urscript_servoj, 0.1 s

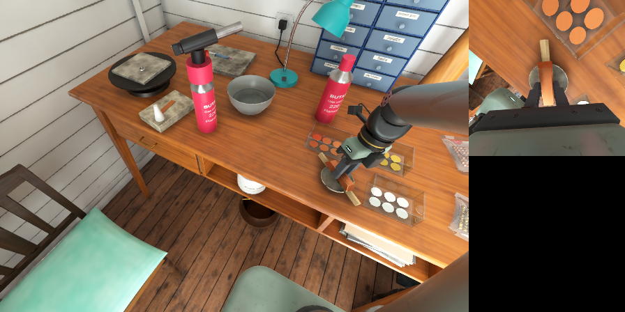R joints 9 12 18 117 6 59 -42, 421 85 45, -14 13 -98, 73 -65 -19, 26. Torso joints 432. Camera -2 186 545, 53 29 -80, 48 -88 0
servoj([0.1539, 0.2052, 0.3218, 2.0452, 0.1043, 1.0256, -0.7339])
rq_move(194)
set_torso([0.432])

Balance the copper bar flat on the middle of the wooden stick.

rq_move(138)
